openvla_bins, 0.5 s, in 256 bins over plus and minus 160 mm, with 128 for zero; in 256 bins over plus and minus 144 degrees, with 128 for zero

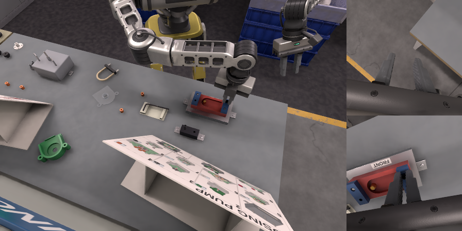R 192 -55 728, 1 50 87, 90 37 -22, 8. L 419 -161 745, 22 77 59, -97 22 8, 34. Base. Camera 673, -2 -50 -86

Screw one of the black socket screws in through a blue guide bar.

128 128 128 129 156 177 1 128 128 128 128 128 128 78 128 128 128
